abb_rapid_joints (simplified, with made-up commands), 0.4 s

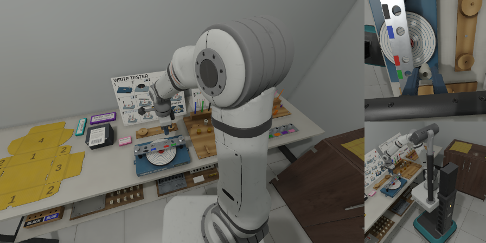R joints -31 16 117 -1 46 106, 439 228 1008, 1 -1 -100, 96 27 1, 22. Torso joints 514. Base. Camera 3 150 1544, 68 0 -74, 0 -100 0
MoveAbsJ [-31.3,15.9,117.4,-0.8,46.4,106.3], v10, fine, tool0;
g_MoveTo 22.3;
Set_torso [513.7];
Set_base [0.0,0.0,0.0];

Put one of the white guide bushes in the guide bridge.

MoveAbsJ [-43.4,14.3,117.0,-0.2,48.7,118.0], v300, fine, tool0;
g_MoveTo 16.5;
Set_base [-0.3,0.0,0.0];
